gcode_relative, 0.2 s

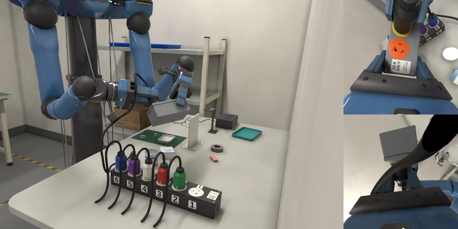R 509 32 295, 36 92 -15, -69 15 -71, 37. L 549 103 254, 52 -58 -63, -70 12 -70, 74. Base. Camera 1217 -420 471, -77 58 -27, 60 80 4

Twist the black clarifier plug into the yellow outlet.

T1 G91 G1 X-0.3 Y0.6 Z-0.2 A-0.1 B0.1 C0.1 S57.7
T2 G91 G1 X0.0 Y0.0 Z0.0 A0.0 B0.0 C0.0 S64.3
